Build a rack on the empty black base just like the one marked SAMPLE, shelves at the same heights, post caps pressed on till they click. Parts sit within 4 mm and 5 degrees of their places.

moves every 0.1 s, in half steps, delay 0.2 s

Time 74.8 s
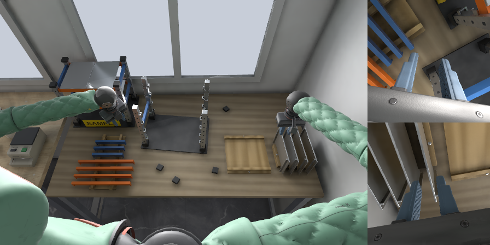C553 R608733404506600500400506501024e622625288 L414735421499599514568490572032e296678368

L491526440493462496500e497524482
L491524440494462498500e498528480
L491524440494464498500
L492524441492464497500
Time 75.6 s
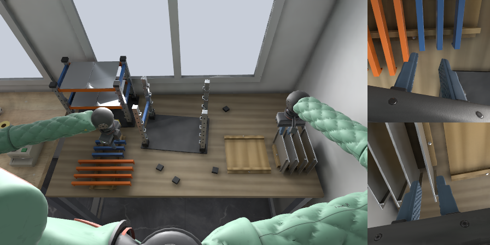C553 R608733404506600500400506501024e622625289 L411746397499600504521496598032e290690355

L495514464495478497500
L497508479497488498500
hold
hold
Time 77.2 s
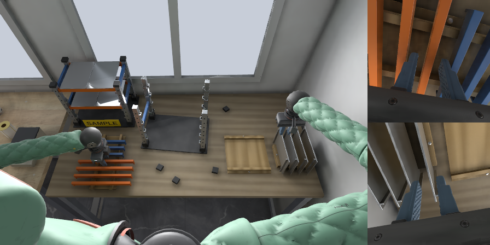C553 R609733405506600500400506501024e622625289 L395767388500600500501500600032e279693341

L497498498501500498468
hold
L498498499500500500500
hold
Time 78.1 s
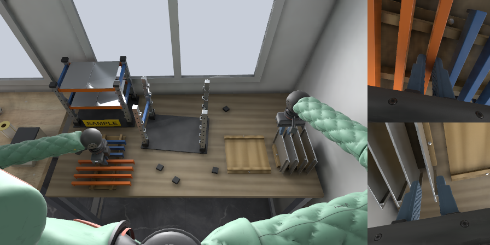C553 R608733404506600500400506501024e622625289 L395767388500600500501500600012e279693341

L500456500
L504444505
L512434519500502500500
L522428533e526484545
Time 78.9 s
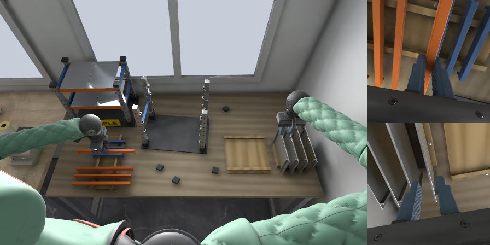C553 R608733404506600500400506501024e621625289 L401745396500600500503500600012e284686352

L523390527500504500500e532472551
L518388516500506500500e528468549
L516388512500506500500e529466547
L516390512500504500500e531464545
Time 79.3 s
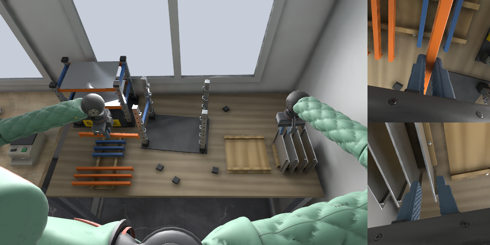C553 R608733405506600500400506501024e622625289 L407724404500600500506500600012e289680361

L523388517498504499500e537464550
L529394518498504499500e545466552
L542404524500506500500e558470558
L553412531e571464564
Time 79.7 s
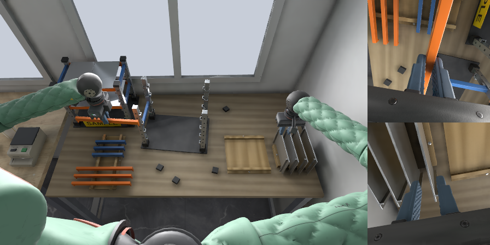C553 R608733404506600500400506501024e622625289 L412701407500600500510500599012e295672371

L570430539500504500500e573436572
L582444547501506498500e573408575
L584466551501506498500e573406568
L589478554501504498500e585426561
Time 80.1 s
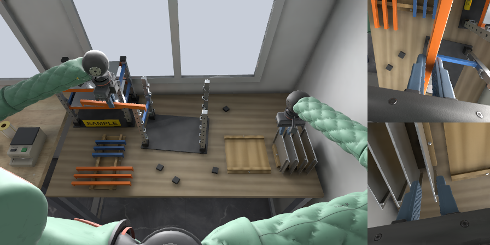C553 R608733404506600500400506501024e622625289 L425684415499600500513500599012e309658384

L591490555501504498500e600462551
L592498556501504498500
L592506556501506498500
L592508556
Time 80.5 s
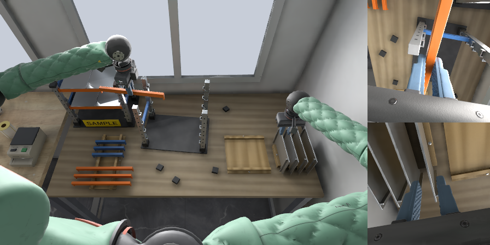C553 R608733404506600500400506501024e622625288 L445681427500600500517500599012e327648395

L595510555503504499500
L593512554503506499500
L592514553
L589516554501504498500
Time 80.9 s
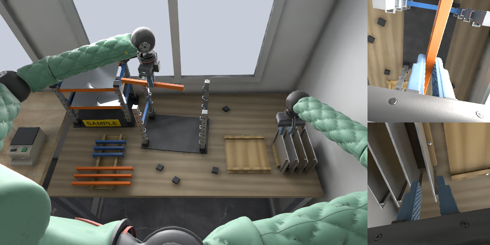C553 R608733405506600500400506501024e622625288 L465683439500600500521500598012e348647401

L575522545501504498500
L556530535503504499500
L534544521
L512554510
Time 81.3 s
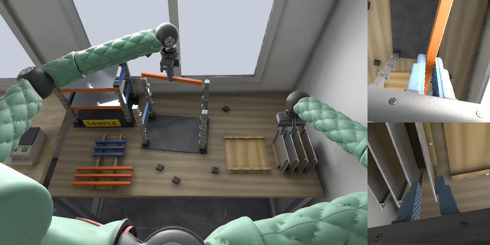C553 R609733405506600500400506501024e622625288 L483687449500600499524501597012e367646402

L500562500
L497564498
L497562498
L498564499
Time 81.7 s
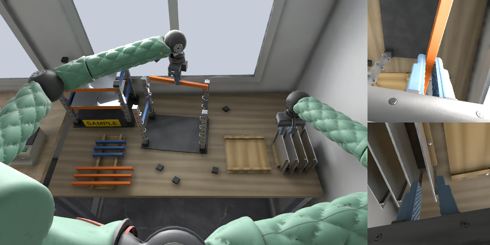C553 R608733404506600500400506501024e622625288 L487699451500600500524500597012e369652401

L499562497
L497560498
L497562498e526548485
L495560497e528550485
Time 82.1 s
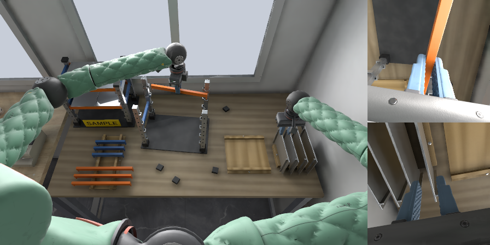C553 R609733404506600500400506501024e622625288 L487713452500600500524500597012e370659399

L496558495
L497552498
L491542499
L488526500
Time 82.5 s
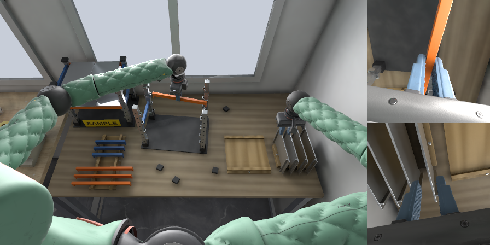C553 R608733404506600500400506501024e622625288 L487727452500600500524500597012e371667397

L486512500500498500500
L486502500
L488496500
hold
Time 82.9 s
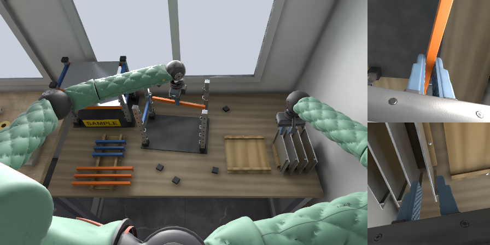C553 R608733404506600500400506501024e622625288 L485732452500600500524500597012e369669396

hold
hold
L492496505500494500500
L486496510498490499500
L486496510498492499500
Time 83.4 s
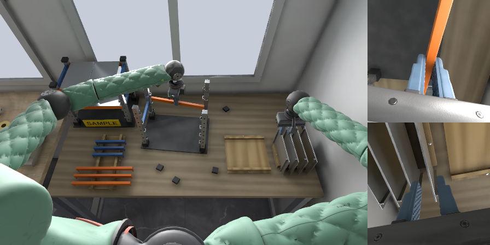C553 R608733404506600500400506501024e622625288 L484732452500600500523500597012e369669396

L492496505501496498500
L497496505501494498500
L499496509500490500500
L501496510500490500500
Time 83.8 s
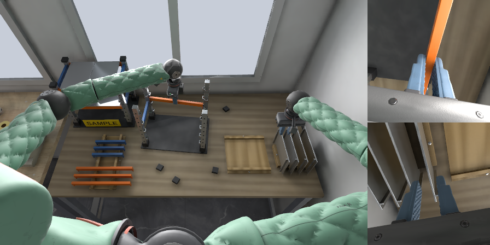C553 R608733405506600500400506501024e622625288 L482732455500600500518500598012e368669396

L503494507502492501500
L503496502
L504500498500498500500
L502508497
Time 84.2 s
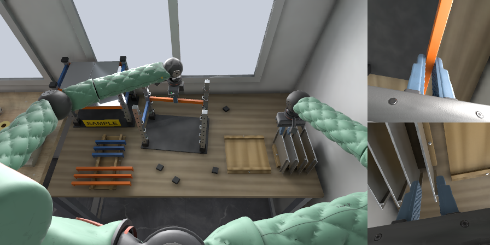C553 R608733404506600500400506501024e622625288 L483732457500600500511500599012e370669396

L499514497
L497518498
L497518498
L499510497
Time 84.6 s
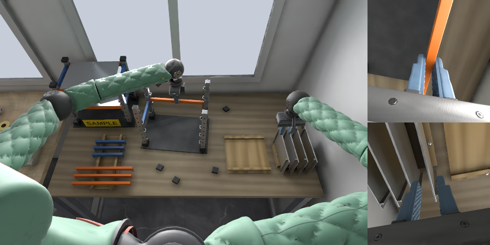C553 R608733404506600500400506501024e622625288 L484735457500600500511500599012e371671395

hold
hold
hold
L497500498500500500510
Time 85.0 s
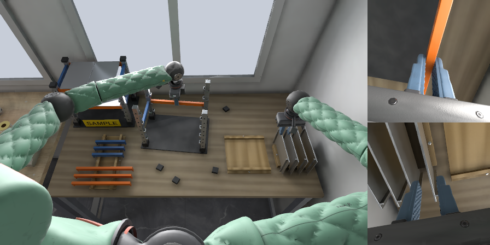C553 R608733404506600500400506501024e622625288 L484737457500600500511500599012e372671395

L497500498500500500508
hold
hold
L498488499
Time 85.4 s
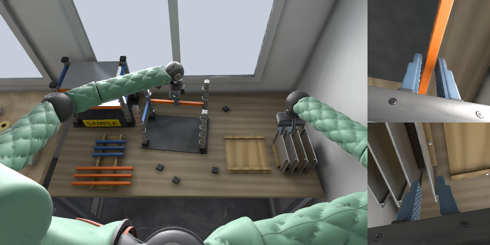C553 R608733404506600500400506501024e622625288 L484738457500600500511500599020e372672395

L497476498
L493464496500502500500
L488456493500508500500
L479450489500518500500
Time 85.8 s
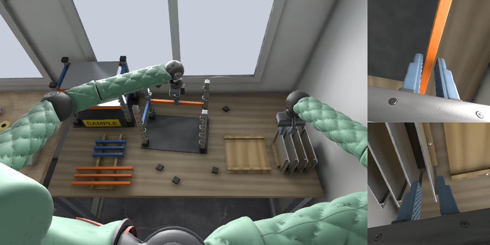C553 R608733404506600500400506501024e622625288 L483734457500600500511500599020e371670396

L465450485500526500500
L453454480500532500500
L448454477498538499500
L447454476498540499513
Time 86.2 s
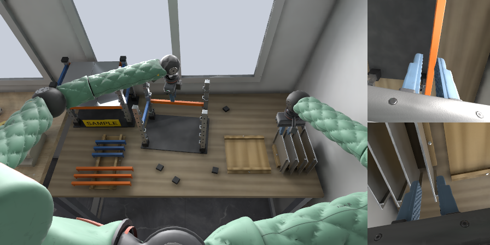C553 R608733404506600500400506501024e622625288 L477725454500600500529500596020e362665397

L448456477500538500500
L446458477500540500500
L446458477500540500500
L444462476498538499500
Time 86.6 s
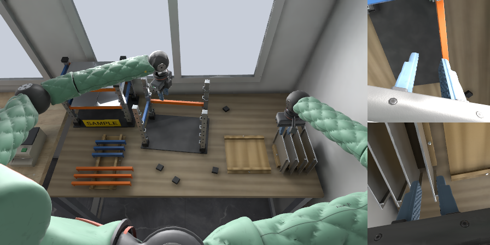C553 R608733404506600500400506501024e622625288 L466716449500600500555499583033e349660397

L439464476499540502500
L437468477499540502500
L437470477500540500500
L434478477498540499500
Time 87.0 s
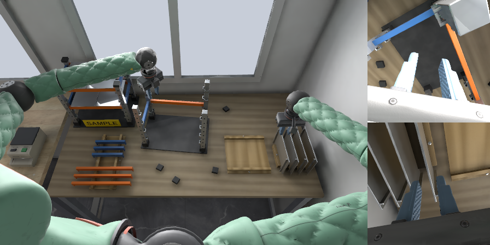C553 R608733404506600500400506501024e622625288 L454709445500600500577500564033e336656396

L432482476498540499500
L435488476500538500500
L434494473500540500500
L437502469499540502500
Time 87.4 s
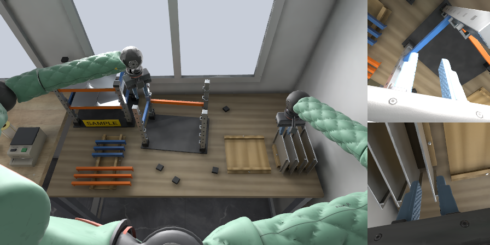C553 R608733404506600500400506501024e622625288 L441705440500600500592500539033e322653392

L437510465499540502500
L442516461500540500500
L446520459500538500500
L450522456500538500500
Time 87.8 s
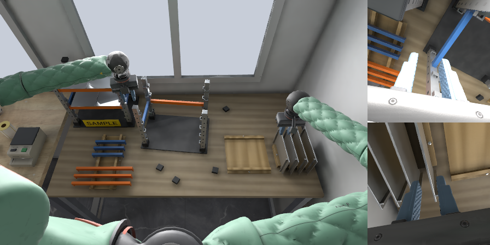C553 R608733404506600500400506501024e622625288 L428707434500600500599500510033e309652387

L452524456498538499500
L453528454498540499500
L455530455500540500500
L456532453500540500500
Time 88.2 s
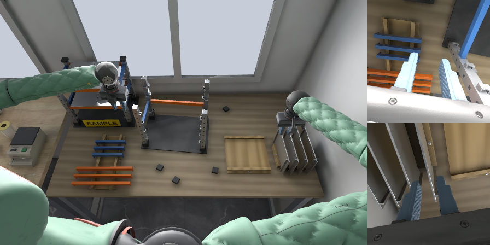C553 R608733404506600500400506501024e622625288 L418713425500600500598500482033e299653380

L458532454500538500500e471500479
L459532453500538500500
L459530453500540500500
L460534451500540500500
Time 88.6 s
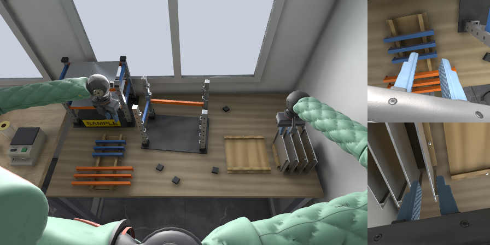C553 R608733404506600500400506501024e622625288 L409720415500600500589500454033e290653374

L461534454500538500500
L460536451499538502500
L462534452500540500500
L462534452498540499500
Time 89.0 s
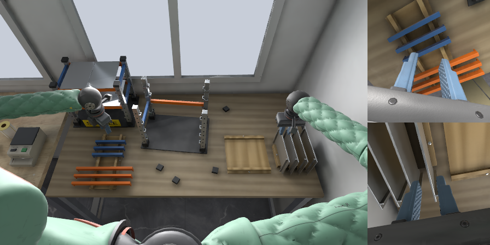C553 R608733404506600500400506501024e622625289 L401728406499600500572500430033e282654367

L462534452498538499500
L463536453500538500500
L462538452500540500500
L463534453500540500500e479500477
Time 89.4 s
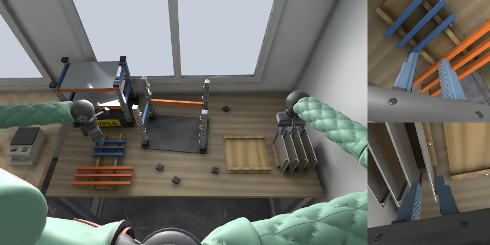C553 R608733404506600500400506501024e622625289 L393736396500600500549500413033e275655360

L460536451500540500500e477496476
L463536450500540500500
L462536452500538500500
L467532455500534500500
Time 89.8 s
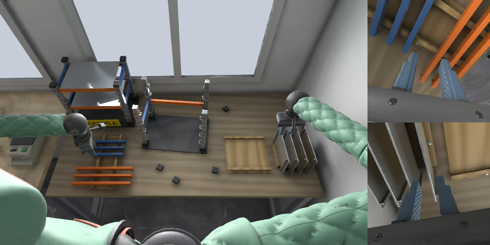C553 R608733404506600500400506501024e622625289 L386744386499600500521500402033e269654353

L470526465500530500500
L482516477500520500500
L490506489
hold
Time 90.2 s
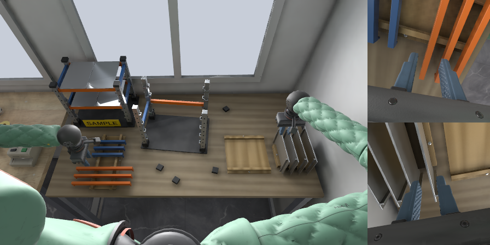C553 R608733404506600500400506501024e622625289 L380750379500600500500500400033e265655348

hold
hold
hold
hold
L496498495
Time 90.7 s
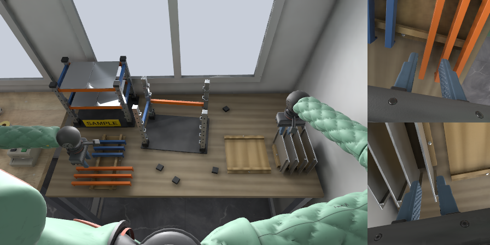C553 R608733404506600500400506501024e622625289 L380750379499600500500500400033e264655348

hold
hold
L498500499
hold
L501500498
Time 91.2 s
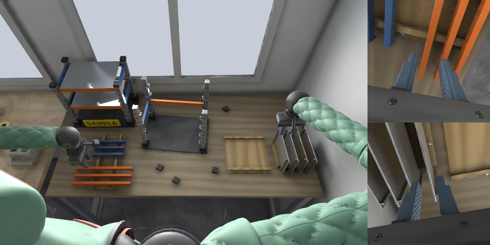C553 R608733404506600500400506501024e622625289 L380750378499600500500500400033e264655348

L520512498
L542526498501502498500
L559538500e557538552
L564544500
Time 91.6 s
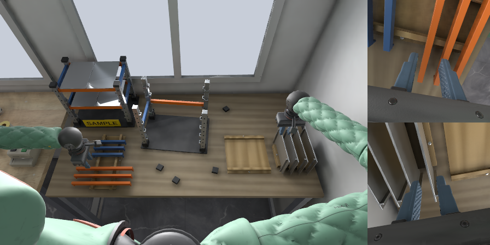C553 R608733404506600500400506501024e622625289 L384753378500600500499500400033e268658351

L548546499
L527544498
L508536498
L501528498
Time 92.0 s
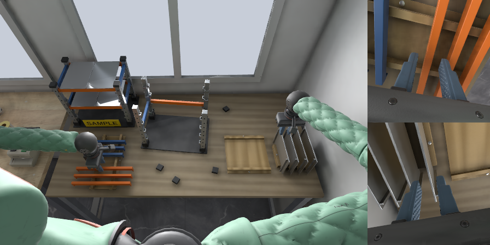C553 R609733405506600500400506501024e622625289 L395763379500600500499500400033e277666358

L498516496
L498506496498500499500
hold
hold
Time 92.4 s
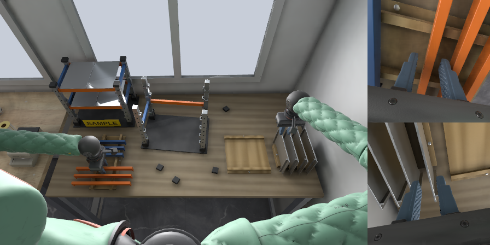C553 R608733404506600500400506501024e622625289 L395768378500600500499500400033e278668358

hold
L498498499500500500468
hold
hold
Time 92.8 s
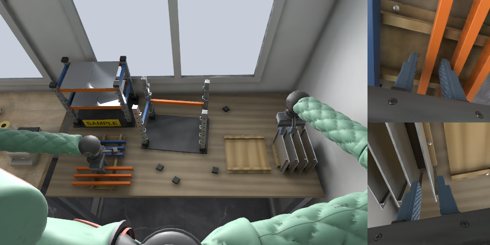C553 R608733404506600500400506501024e622625289 L395768379500600499499499400033e279668358

hold
hold
hold
L497490498
L497478498
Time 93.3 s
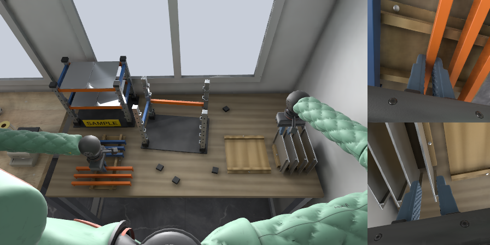C553 R608733404506600500400506501024e622625289 L395768379500600499499499400012e279668358

L500464500
L506452499
L521452501e517484525
L543458506500502500500
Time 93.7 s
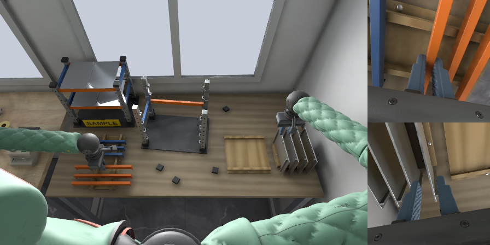C553 R608733404506600500400506501024e622625289 L396761379500600500499500400012e278665358

L571468512
L590478514500502500500
L604480519
L606480520501502498500e599516565
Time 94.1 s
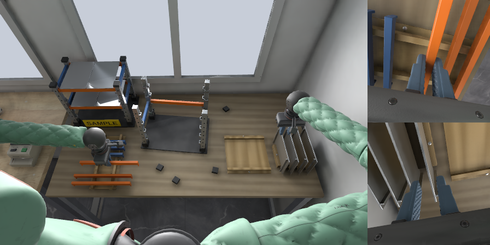C553 R608733404506600500400506501024e622625289 L410755381500600499498499400012e288667368

L608478521501504498500
L605472524
L603470525
L601464528501502498500
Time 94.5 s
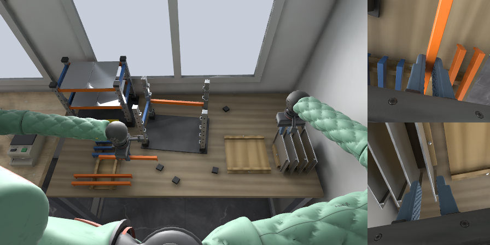C553 R608733405506600500400506501024e622625289 L432751386500600499496499400012e309670380

L599462527
L599456527501504498500
L599454527
L594450527500502500500e602482536
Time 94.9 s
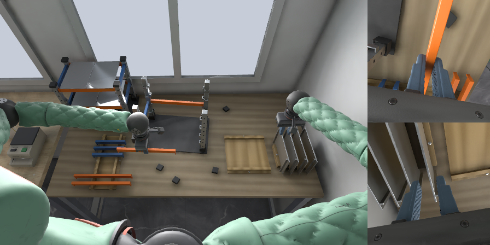C553 R608733404506600500400506501024e622625289 L454743392501600500494500400012e329670389

L586450526
L569458525
L548470528
L527482532501498498500
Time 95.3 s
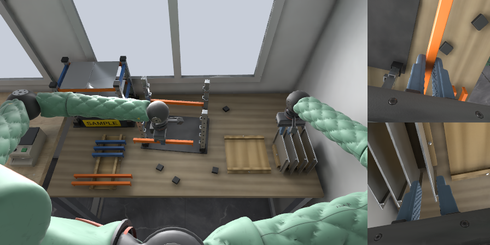C553 R609733405506600500400506501024e622625289 L473734398500600499493499400012e346666395

L510492532501496498500
L503496533501496498500
L502496530502496501500
L501498524502496501500
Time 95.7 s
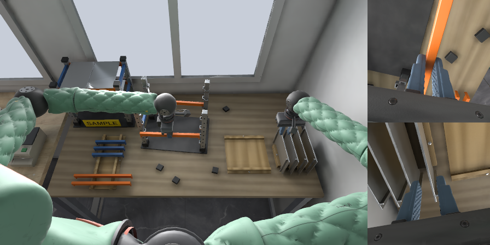C553 R608733404506600500400506501024e622625288 L477732405501600500495500400012e350664396

L502496515
hold
hold
hold
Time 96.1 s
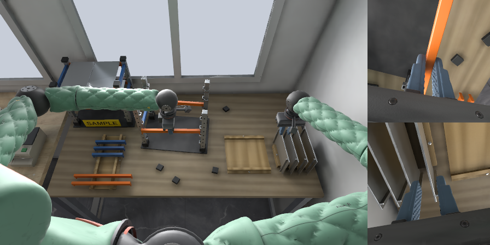C553 R609733404506600500400506501024e622625288 L478732409500600500497500400012e352664397

hold
L497496498500498500500
L497496498
L504496498
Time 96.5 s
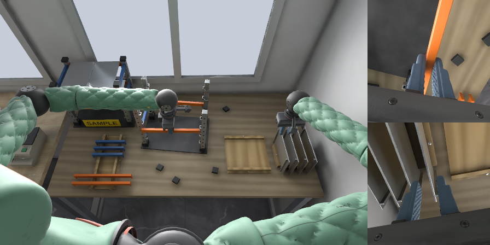C553 R608733404506600500400506501024e622625288 L478732409500600500498500400012e352664397

L510496499500502500500
L508496498
L503496499500502500500
L500496504500506500500
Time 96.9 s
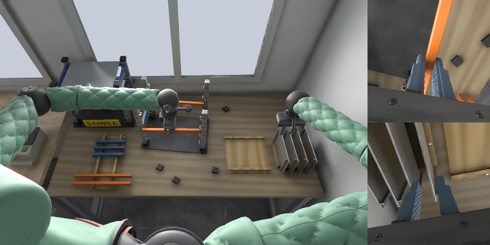C553 R608733404506600500400506501024e622625288 L479732409500600500497500400012e353664397

L498496511500510500500
L495496511500510500500
L495496508500508500500
L493498503
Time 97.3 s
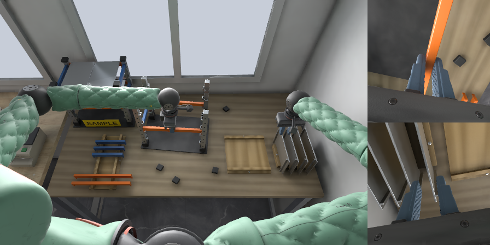C553 R608733404506600500400506501024e622625288 L479732411500600500491500400012e354663397

L494502498
L495508497
L497514498
L497518498
